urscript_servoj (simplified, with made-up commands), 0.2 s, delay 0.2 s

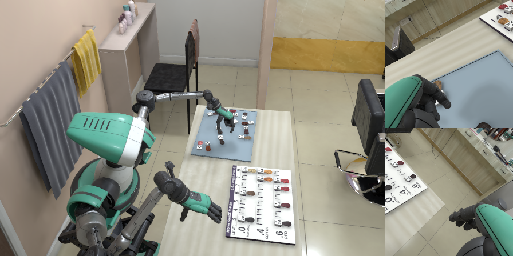R joints 123 55 -62 99 -86 97 -155, 502 -206 1171, 1 1 -100, 92 38 1, 96, tips 15 -12 123, 21 106 124, 4 106 125, -13 107 122, -28 104 102. L joints 86 110 -74 89 115 -56 -13, 417 611 912, 3 -20 -98, -99 -17 0, 29, tips 15 -16 124, 15 -78 125, 6 -43 74, -10 -40 66, -21 -39 59. Torso joints 160. Base. Camera 735 -1010 2191, -24 76 -61, 96 28 -2
right: servoj([2.1515, 0.9663, -1.0826, 1.7354, -1.5050, 1.6884, -2.7049])
right: rq_move(0)
right: set_thumb([0.015, -0.012, 0.123])
right: set_index([0.021, 0.106, 0.124])
right: set_middle([0.004, 0.106, 0.125])
right: set_ring([-0.013, 0.107, 0.122])
right: set_little([-0.028, 0.104, 0.102])
left: servoj([1.5081, 1.9246, -1.2938, 1.5533, 2.0114, -0.9738, -0.2222])
left: rq_move(178)
left: set_thumb([0.015, -0.016, 0.124])
left: set_index([0.015, -0.078, 0.125])
left: set_middle([0.006, -0.043, 0.074])
left: set_ring([-0.010, -0.040, 0.066])
left: set_little([-0.021, -0.039, 0.059])
set_torso([0.160])
set_base([0.000, 0.000, 0.0000])

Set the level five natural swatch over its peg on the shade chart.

right: servoj([2.1505, 0.9665, -1.0833, 1.7357, -1.5057, 1.6878, -2.7052])
left: servoj([1.5804, 1.9775, -1.4249, 1.3778, 2.1342, -0.9659, -0.2611])
left: rq_move(177)
left: set_thumb([0.015, -0.017, 0.124])
left: set_index([0.014, -0.077, 0.125])
left: set_middle([0.006, -0.044, 0.074])
set_base([0.000, 0.000, 0.0003])
